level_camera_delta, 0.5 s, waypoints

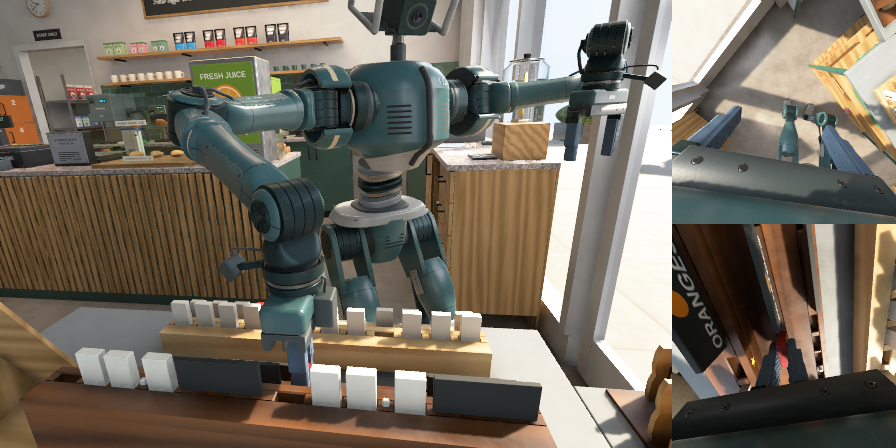R -55 306 364, 0 100 0, 16 0 99, 11. L 518 108 750, 0 100 0, -91 0 -42, 110. Base. Camera 414, -1 30 95, 100 5 0

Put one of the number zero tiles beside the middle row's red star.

R500497500500500500516 L500500500 B500500500
